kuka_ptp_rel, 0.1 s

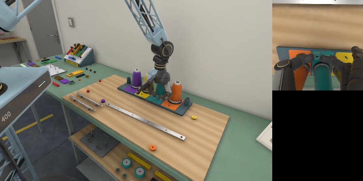R joints -27 47 0 98 2 35 -115, 678 323 64, 0 2 -100, -78 63 1, 16, tips 0 -22 158, 30 111 167, 0 17 160, -30 111 167. Torso joints 592. Base. Camera 531 -416 526, 3 87 -49, 100 -3 2

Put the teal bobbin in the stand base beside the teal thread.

PTP_REL {A1 -0.10, A2 0.38, A3 0.56, A4 -0.32, A5 -0.36, A6 -0.01, A7 -0.52}
GRIP(1.5)
